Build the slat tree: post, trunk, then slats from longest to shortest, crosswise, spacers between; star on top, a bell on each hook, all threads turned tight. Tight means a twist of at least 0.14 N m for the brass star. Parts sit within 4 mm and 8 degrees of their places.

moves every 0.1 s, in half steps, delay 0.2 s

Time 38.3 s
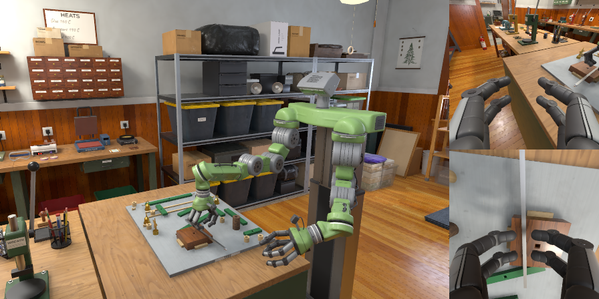C515 R478667551500600499421500439021t518482630i518518630m482518630r482482630e533612605 L536644470407537496496500600044t518530647i518470647m482470647r482530647e623629544

R501532504
R501530504
R501524504
R501520504
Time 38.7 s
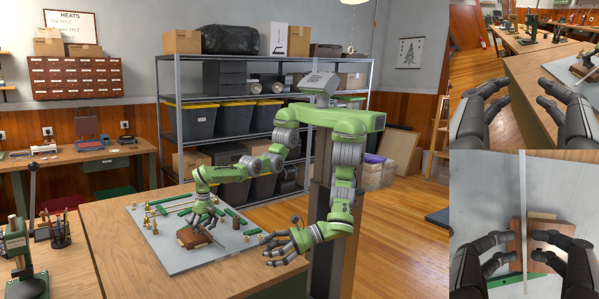C515 R478671551500600500421500439021t518482630i518518630m482518630r482482630e533615606 L536644470407537496496500600044t518530647i518470647m482470647r482530647e623629544

R501510504
hold
hold
R503502501502502499500
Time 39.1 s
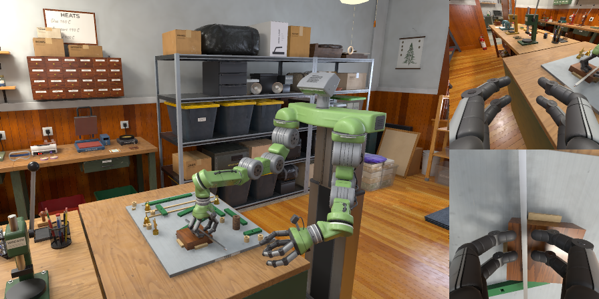C515 R478676551500600500421500439021t518482630i518518630m482518630r482482630e533617606 L536644470407537496496500600044t518530647i518470647m482470647r482530647e623629544

R503504501
hold
Ri500500501
Rt500501501m500500501r500500501
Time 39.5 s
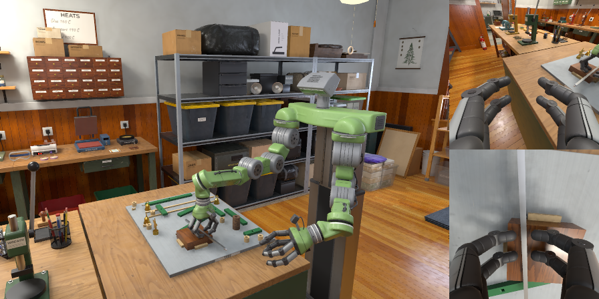C515 R478676551500600500420500440020t518482630i518518630m482518630r482482630e533616605 L536644470407537496496500600044t518530647i518470647m482470647r482530647e623629544

hold
Rt500502501i500498501m500498501r500502501
R501506504t500505500i500495500m500495500r500505500
R501508504
Rt500504500i500495500m500495500r500505500
Ri500496500m500495500r500505500
Rt500502501i500496501
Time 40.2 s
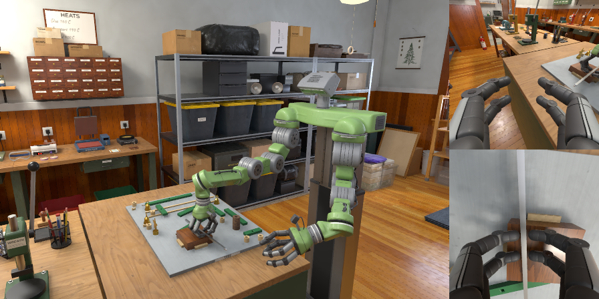C515 R478676551500600500420500440010t518487630i518513630m482513630r482487630e533616605 L536644470407537496496500600044t518530647i518470647m482470647r482530647e623629544

Rt500503501i500496501m500496501r500504501
Rt500503500i500498500m500501500r500499500
R503508503500500500500t500501499i500496498m500496498r500504498
Rt500506496i500489493m500488493r500512493
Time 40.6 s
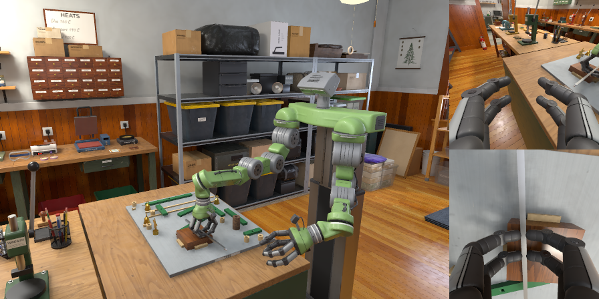C515 R478676551500600500420500440005t518489631i518510631m482511631r482489631e533616605 L536644470407537496496500600044t518530647i518470647m482470647r482530647e623629543

Rt500510493i500483488m500482488r500518488
R501506504t500511493i500482488m500482488r500518488
hold
R501498504
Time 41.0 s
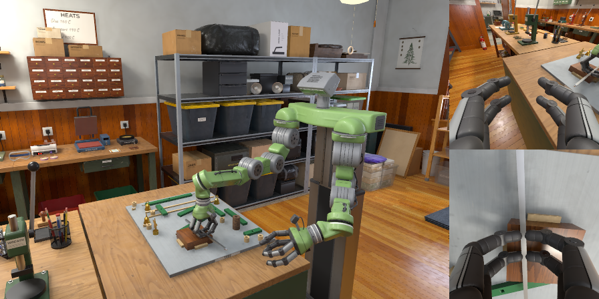C515 R478676550500600500420500440003t518490629i518509629m482509629r482490629e533617605 L536644470407537496496500600044t518530647i518470647m482470647r482530647e623629543

R501486504
R501474504
R501468504
R503474503
hold
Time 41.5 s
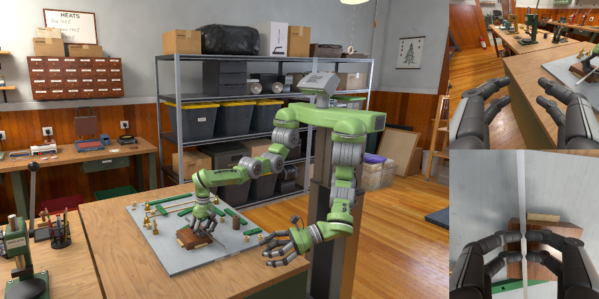C515 R478673550500600500420500439003t518490629i518509629m482509629r482490629e533615605 L535645469407537496496500600044t518530647i518470647m482470647r482530647e623629544

hold
hold
hold
R501494504
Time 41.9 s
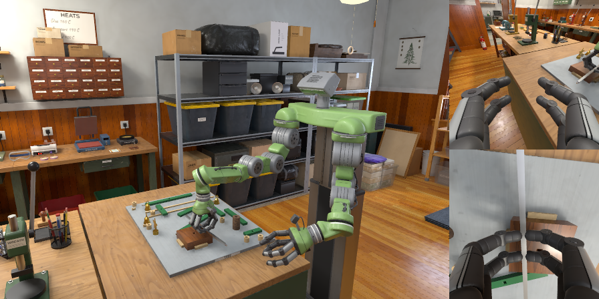C515 R479671551500600500420500440003t518490629i518509629m482509629r482490629e533614605 L536644470407537496496500600044t518530647i518470647m482470647r482530647e623629544

R502474506498502501500
R500454506494506502500
R497450505487520506500
R496458506481536513500
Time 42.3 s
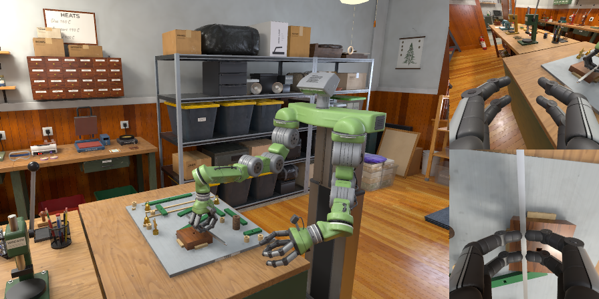C515 R478669551500600500420500440003t518490629i518509629m482509629r482490629e533613605 L536644469407537496496500600044t518530647i518470647m482470647r482530647e623629544

R496464506476546517500e527538531 Le499498498
R494466506473550520500
R494470506473550520500
R494470506471550520500
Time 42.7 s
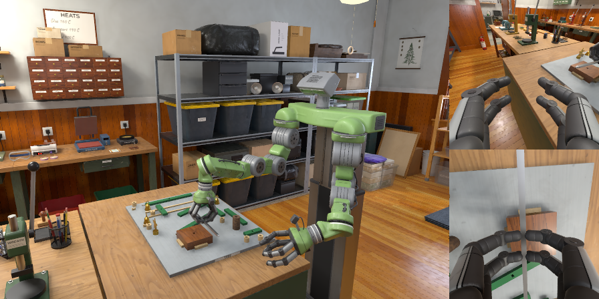C515 R477660551490599488409486461003t518490629i518509629m482509629r482490629e538616611 L536644470407537496496500600044t518530647i518470647m482470647r482530647e623629544

R494470506470546518500
R496472506468542517500
R496474506468538517500
R496474506467536520500
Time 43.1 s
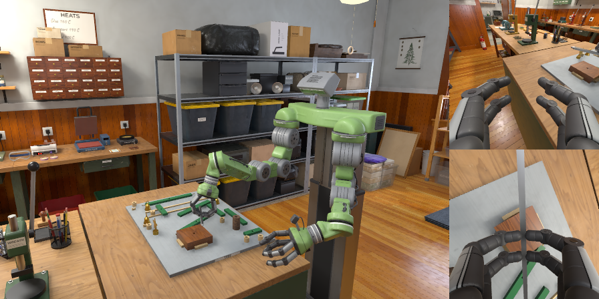C515 R475653551469592475405468501003t518490629i518509630m482509629r482490629e545625618 L536644470407537496496500600044t518530647i518470647m482470647r482530647e623629544

R493472504464532519500
R493474504464530519500
R493474504461528517500
R495474504460526518500
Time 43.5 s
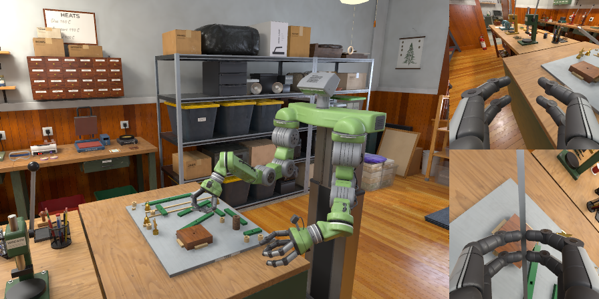C515 R472647551447576463417460539003t518490629i518509629m482509629r482490629e554635625 L536644470407537496496500600044t518530647i518470647m482470647r482530647e623629543

R493474504458524519500
R494474506456522521500
R494472506453520522500
R491472505448516522500
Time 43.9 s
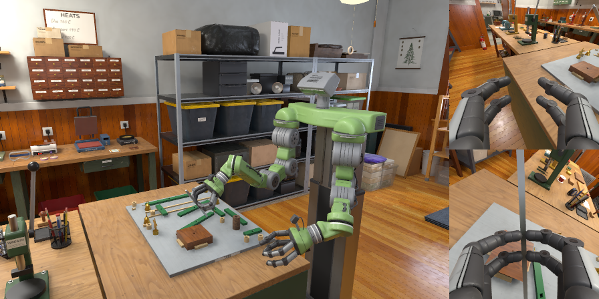C515 R470641552430556455432466565003t518490629i518509629m482509629r482490629e561643631 L536644470407537496496500600044t518530647i518470647m482470647r482530647e623629543

R491470503444512523500
R489470506443510524500
R491476505449508524500
R492486503458506520500
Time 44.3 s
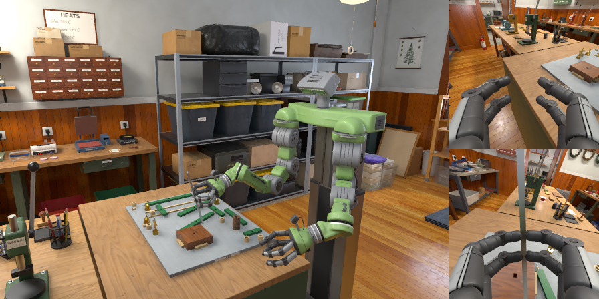C515 R468635552419529449443482580003t518490629i518509629m482509629r482490629e566650635 L536644470407537496496500600044t518530647i518470647m482470647r482530647e623629543

R496506501473504513500
R500522500487502506500
R501518502
R501506504498500501500
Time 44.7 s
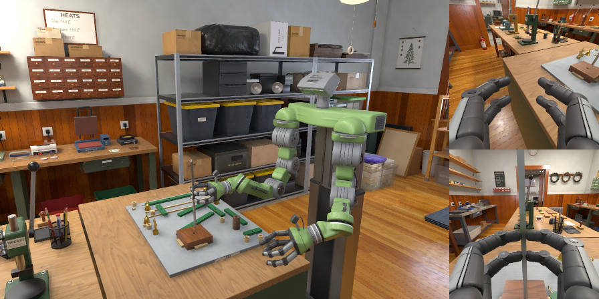C515 R466632552414501448448500586003t518490629i518509629m482509629r482490629e569658639 L536644470407537496496500600044t518530647i518470647m482470647r482530647e623629543

hold
hold
R501498502
R500502500501502502500
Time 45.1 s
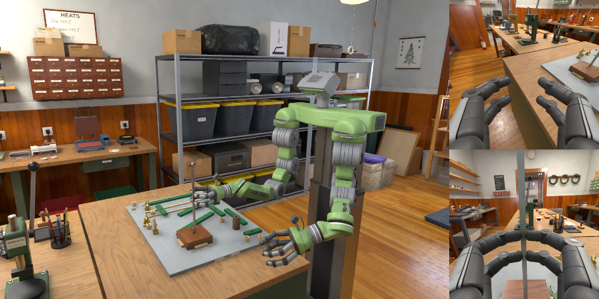C515 R466634552414500448448501586003t518490629i518509629m482509629r482490629e569658639 L536644470407537496496500600044t518530647i518470647m482470647r482530647e623629543

R499504498
R500506500
R501508502
R501510504
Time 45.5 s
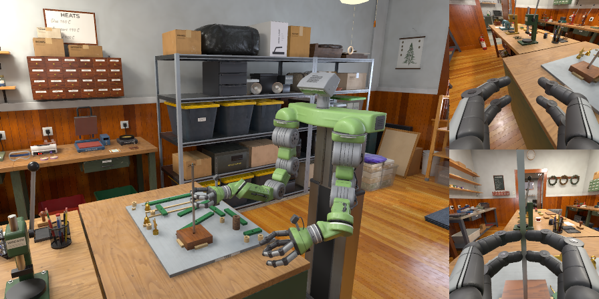C515 R466635552414499449449500586003t518490629i518509629m482509629r482490629e569659639 L536644470407537496496500600044t518530647i518470647m482470647r482530647e623629543

R501510504
R501510504
R501508502
R501504502
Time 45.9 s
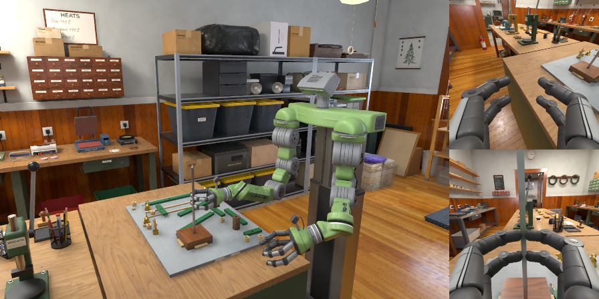C515 R466637552414499449449500586003t518490629i518509630m482509629r482490629e569659639 L536644470407537496496500600044t518530647i518470647m482470647r482530647e623629543

hold
hold
hold
R501508504
R501518504
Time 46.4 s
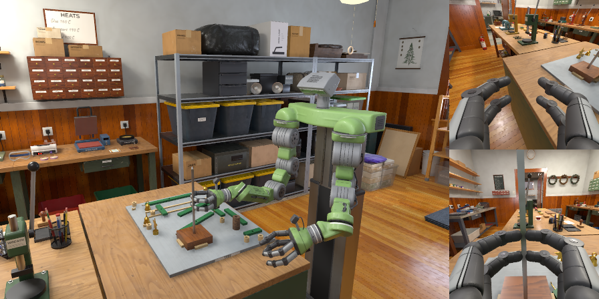C515 R466639552414499449449500586003t518490629i518509630m482509629r482490629e569660639 L536644470407537496496500600044t518530647i518470647m482470647r482530647e623629543

R501522504
R501518502
R501510502
hold
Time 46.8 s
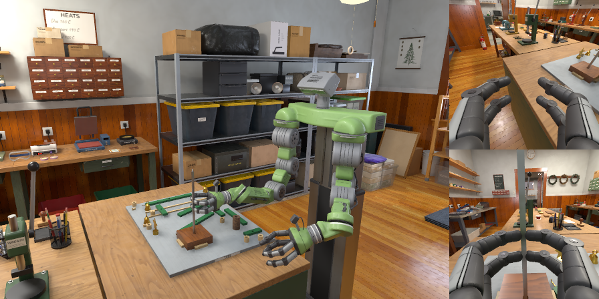C515 R466643552414499449449500586003t518490629i518509630m482509629r482490629e570661640 L536644470407537496496500600044t518530647i518470647m482470647r482530647e623629543

hold
R501500504t500508496i500485491m500484492r500516492
Rt500497507i500499507m500499508r500502508
Rt500470519i500530520m500530520r500471520
Rt500447517i500555518m500555518r500445517
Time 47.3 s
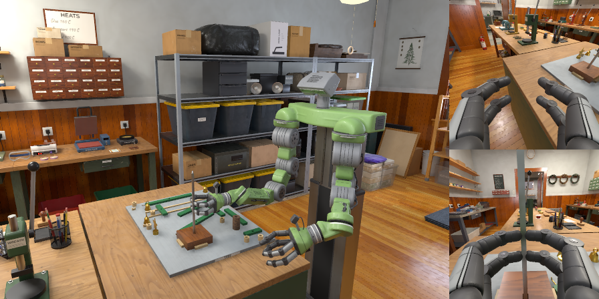C515 R466643552414499449449500586003t518490630i518509630m482509630r482490630e570661640 L536644470407537496496500600044t518530647i518470647m482470647r482530647e623629543

Rt500446508i500560507m500560507r500441507
hold
Rt500485497
Rr500495498
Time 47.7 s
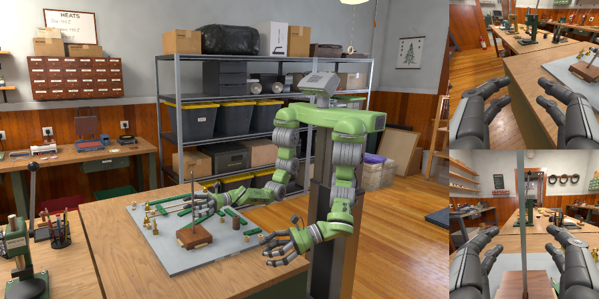C515 R466644552414499449449500586099t518441650i518556651m482557651r482443651e570661640 L536644470407537496496500600044t518530647i518470647m482470647r482530647e623629543

Rt500496499
R501498502
R503498503t500506500i500497500m500497500r500503500 L500498506500502500500t500502500i500498500m500498500r500502500
R522498514t500513500i500492500m500492500r500508500 L496500525499508498500
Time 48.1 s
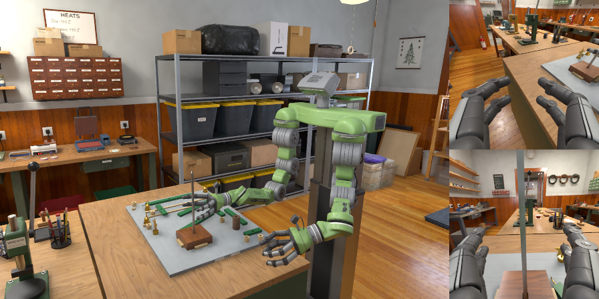C515 R466644552414499449449500586126t518426647i518574647m482574647r482426647e570661640 L536644470407537496496500600044t518530647i518470647m482470647r482530647e623629543

R541496528t500512500i500488500m500489500r500512500e513502513 L493502547499516498500e497520505
R560484545t500509500i500489500m500490500r500511500 L487502574499526496500
R569470561t500506500i500489500m500490500r500511500 L482504597501534496500
R566454571t500505500i500489500m500490500r500511500 L479504606501538496500
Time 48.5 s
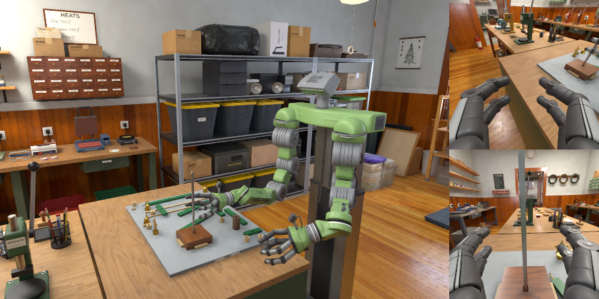C515 R472643555414500449449500586110t518438647i518563647m482564647r482437647e576662646 L534645476408538503504500600048t518532647i518468647m482468647r482532647e623631545

R559442573t500505500i500489500m500490500r500511500 L478506609500540494500
R557436574t500506500i500489500m500490500r500511500 L477508607498540494500
R557436574500502500500t500507500i500489500m500490500r500511500 L477508607498540494500
R557436574t500508500i500489500m500490500r500511500 L477506607499540496500
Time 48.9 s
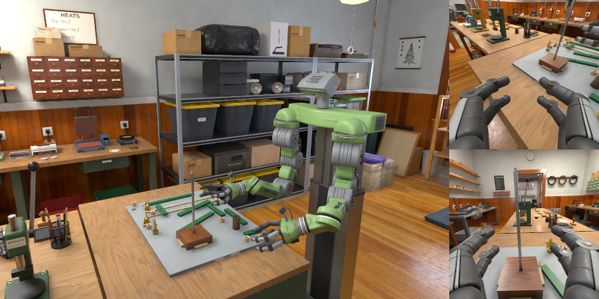C515 R484635568414500449449500586092t518444647i518552647m482553647r482448647e584661656 L531646496412542524527500596048t518532647i518468647m482468647r482532647e622632548

R557434576t500508500i500495500m500491500r500504500 L478506609499540496500
R557436574t500508500i500496500m500496500r500504500e540484550 L480508608498540494500
R552442567t500508500m500496500 L478506609498540494500
R539456552t500502500i500490499m500491499r500510499 L476506610497540497500
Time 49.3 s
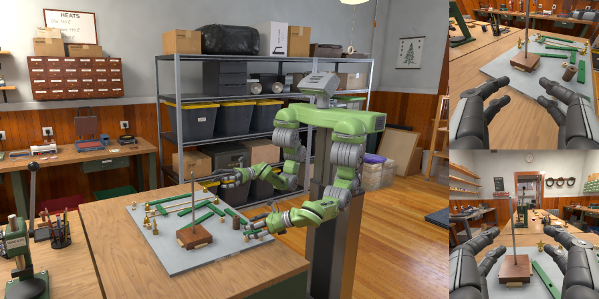C515 R498619585414500449449500586069t518455647i518540647m482541647r482460647e596656671 L526648522426546549555500583048t518532647i518468647m482468647r482532647e618633552

R527470535t500501500i500499500m500498500r500501500 L478506609497540497500
R513484519t500504499i500496499m500496499r500504499 L478506609496540495500
R504494507t500503500i500504500m500503500r500496500 L477506607496540495500
R501498502r500497500 L475506608495540497500
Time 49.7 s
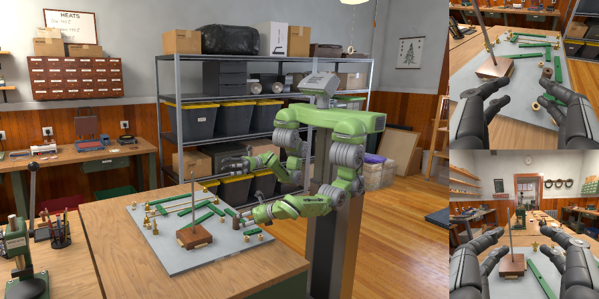C515 R506611595414500449449500586060t518459647i518535647m482536647r482465647e601653676 L521650546444549567577500564048t518532647i518468647m482468647r482532647e613632554

L477508607496538499500
L480508602497536499500
L482510591497532499500
L489520561497522499500
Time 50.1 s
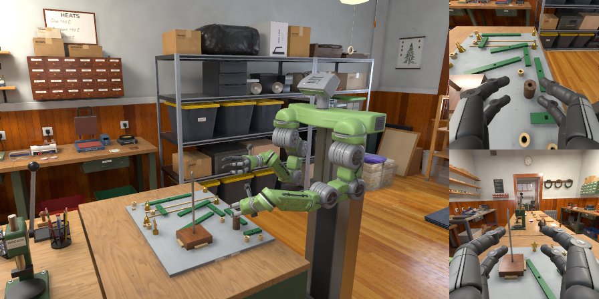C515 R506611595414500450450500586059t518462647i518537646m482537647r482462647e601653676 L517652566464553577590500543048t518532647i518468647m482468647r482532647e607630555

L496528527
L501520508500502500500
hold
hold
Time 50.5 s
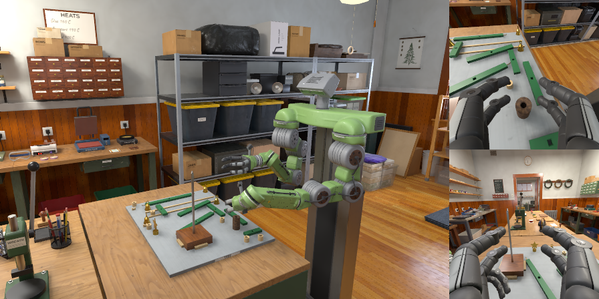C515 R506611595414500450450500586060t518462647i518538646m482538647r482462647e601653677 L515657580477554581596500527048t518532647i518468647m482468647r482532647e600631557

hold
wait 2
R504498499
R503498497 L502498499
hold
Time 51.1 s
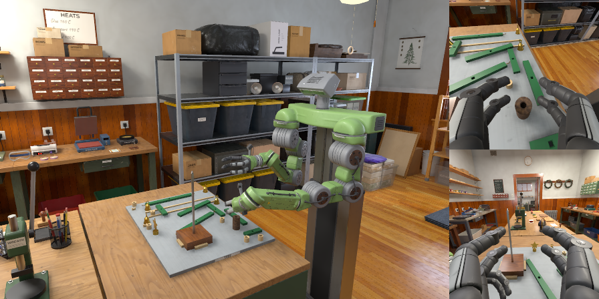C515 R506611595414500450450500586060t518462647i518538646m482538647r482462647e601653677 L515657580477554581596500527048t518532647i518468647m482468647r482532647e600631557

L502500499
R503500501
hold
L502506499
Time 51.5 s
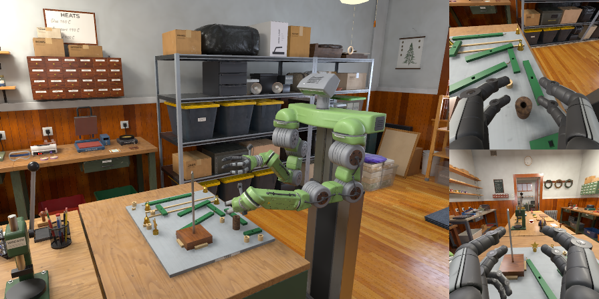C515 R506611595414500450450500586060t518462647i518538646m482538647r482462647e601654676 L515657580477554581596500527048t518532647i518468647m482468647r482532647e600631557

L502522499
Re500498500 L504534499498500501500e502522499
L504538499
L502534499
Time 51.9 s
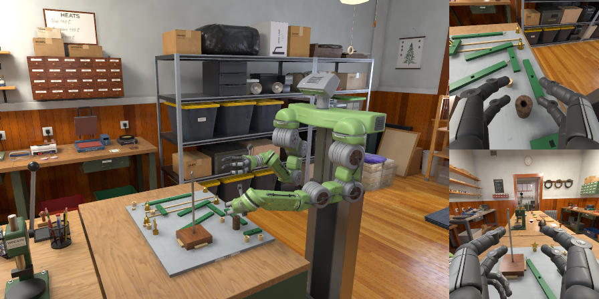C515 R506611595414500450450500586060t518462647i518538646m482538647r482462647e601653676 L515661579478555581596500527048t518532647i518468647m482468647r482532647e600633557

L502528499
L503520501
L503508501
hold
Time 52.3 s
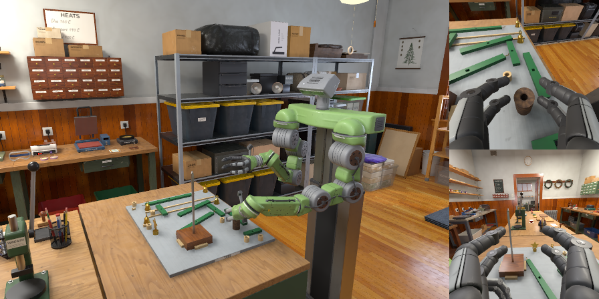C515 R506611595414500450450500586060t518462647i518538646m482538647r482462647e601653677 L515668579477555580596500527048t518532647i518468647m482468647r482532647e600636557

hold
Lt500494500i500505500m500505500r500494500
Lt500489500i500511500m500511500r500488500
Lt500489500i500512500m500512500
Lt500496499i500506499m500506499r500494499
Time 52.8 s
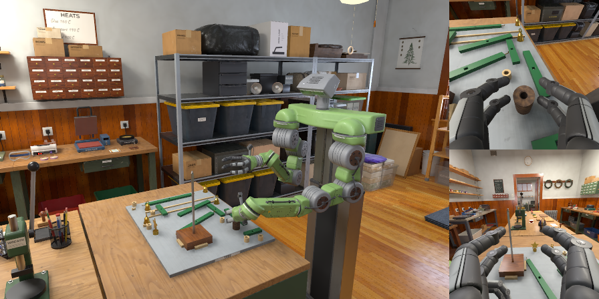C515 R506611595414500450450500586060t518462647i518538646m482538647r482462647e601653677 L515668579477555580596500527043t518529647i518470647m482470647r482529647e601636557

Lt500493497i500511496m500512496r500488496
Lt500489496i500516494m500519493r500481493
Lt500489496i500515494m500520493r500480492
Lt500494498i500509497m500519493r500481493
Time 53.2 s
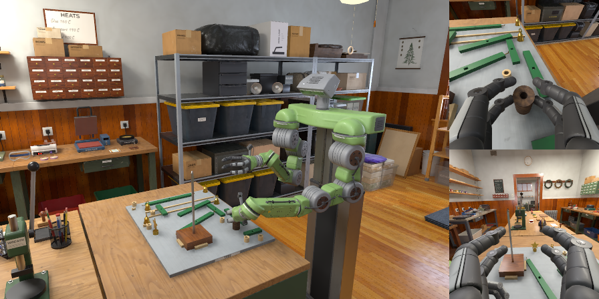C515 R506611595414500450450500586060t518462647i518538646m482538647r482462647e601653677 L515668579477555580596500527019t518518645i518483644m482477646r482522646e601636557

Li500503499
Lt500501500i500499501m500518494r500483494
Lt500509505i500486507m500504501r500498501
Li500486506r500497501
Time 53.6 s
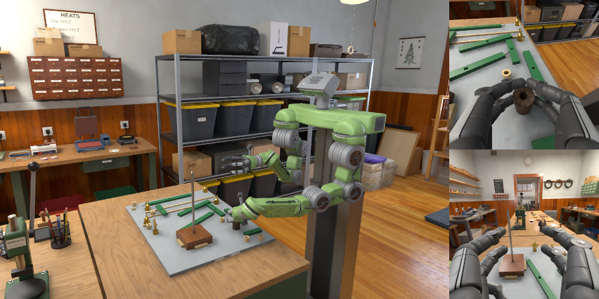C515 R506611595414500450450500586060t518462647i518538646m482538647r482462647e601653677 L515668579477555580596500527000t518510642i518494640m482477646r482522646e601636557

Lt500507503m500505500
Lm500506499r500495500
Lm500507499r500494499
Lm500508498r500493498
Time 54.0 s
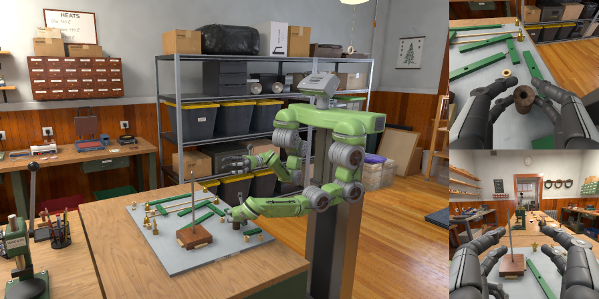C515 R506611595414500450450500586060t518462647i518538646m482538647r482462647e601653677 L515668579477555580596500527022t518519646i518481646m482477648r482523648e601636557

Lm500508498r500492498
L503488501m500509498
L503466501m500509497r500491497
L497440499m500510497
L492418496501498502500r500490497e487474494
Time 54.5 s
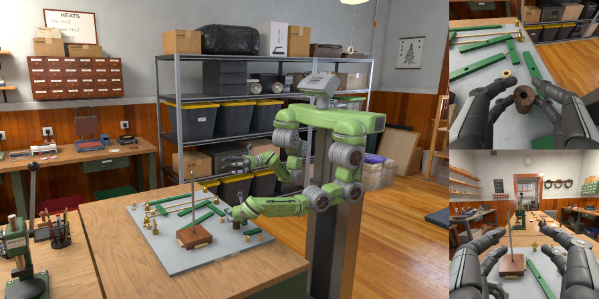C515 R506611595414500450450500586060t518462647i518538646m482538647r482462647e601653677 L515667579477555580596500527023t518519646i518481646m482477648r482523648e601636557

L480406490501494502500m500511497e480474490
L466404480500488500500m500511496r500489496e470466485
L455406473500484500500m500512496r500488496e462458481
L450406471500484500500e461456479
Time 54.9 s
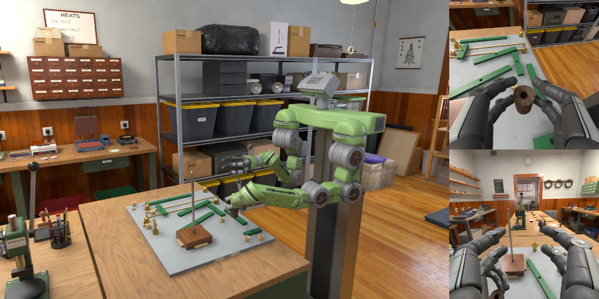C515 R506611595414500450450500586060t518462647i518538646m482538647r482462647e601653676 L510647577473555579595501532023t518519646i518481646m482478648r482523647e597629556

L450406471500482500500r500487496
L451406472500482500500m500513495
L451404472501482502500m500514495r500486496
L451404472501482502500
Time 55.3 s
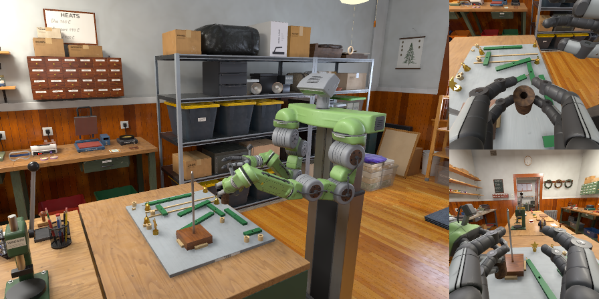C515 R506611595414500450450500586060t518462647i518538646m482538647r482462647e601653677 L499627571464555576590500543023t518519646i518481646m482478647r482522647e588618551

L450406471499482503500m500515495
L450406471499482503500r500485495
L451406472500482500500r500484495e458444482
L451404472500480500500m500516495e454448482
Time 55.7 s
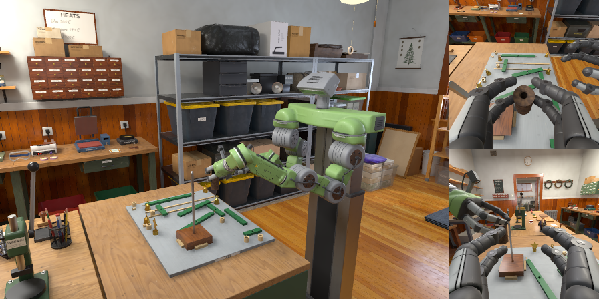C515 R506611595414500450450500586060t518462647i518538646m482538647r482462647e601653677 L488610565457555571585500552023t518519646i518481646m482478647r482522647e582608548

Re498506494 L451406472499480503500r500483495
Re496510495 L451408472499482503500m500517494e461438484
Re496508495 L451426472499482503500r500482494e464446487
L451454472499482503500m500518494
